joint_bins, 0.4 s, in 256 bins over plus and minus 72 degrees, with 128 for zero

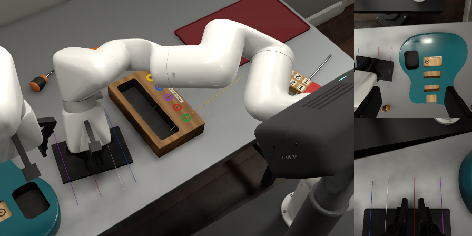R joints 56 33 -15 80 30 87 -134, 384 128 76, -46 8 -88, 18 98 0, 16. L joints 58 -45 -28 119 -20 101 -147, 338 299 288, 0 0 -100, 0 100 0, 89. Camera -248 387 1164, 47 -37 -80, -54 -84 7

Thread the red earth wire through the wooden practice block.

128 129 129 127 128 128 127 46 128 128 128 128 128 128 128 255
